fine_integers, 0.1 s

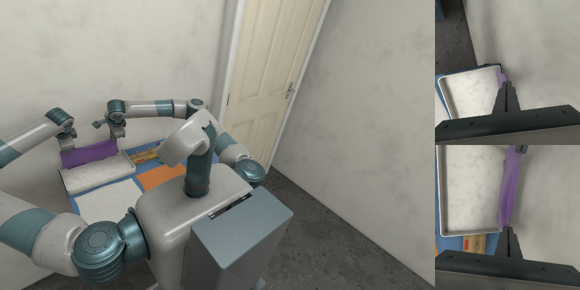R 743 17 932, 50 0 -87, 87 1 50, 3. L 743 219 932, 50 0 -87, 87 1 50, 2. Base. Camera -258 259 1620, 59 -57 -57, -62 -77 14
74292,1723,93194,19186,19355,5150,251,74274,21851,93210,19208,19335,5137,239,0,0,0

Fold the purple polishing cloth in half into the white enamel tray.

72979,1728,91477,19182,19356,5159,155,72911,21942,91475,19192,19360,5148,0,1,7,1
